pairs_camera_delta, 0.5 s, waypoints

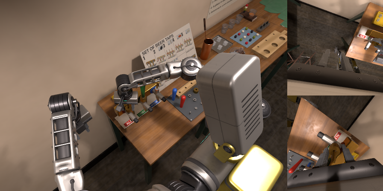R -80 65 1013, 3 57 82, -100 -2 5, 42. L -238 143 759, 3 57 82, 72 -59 38, 34. Base. Camera 1052, -3 -57 -82

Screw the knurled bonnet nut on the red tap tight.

R: position x=+1 y=-1 z=-2 rotation rx=-0.5 ry=-11.3 rz=-16.4 | L: position x=+0 y=+0 z=-1 | base forward=+0 left=+0 turn_left=+0.0
